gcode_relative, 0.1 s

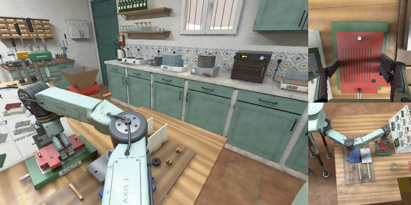R 826 -58 943, 2 -8 -100, -99 -15 0, 99. Base. Camera 227 -58 1368, 70 -57 -43, -63 -77 0

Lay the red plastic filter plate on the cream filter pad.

G91 G1 X0.1 Y0.0 Z-2.4 A0.0 B0.0 C0.0 S90.0
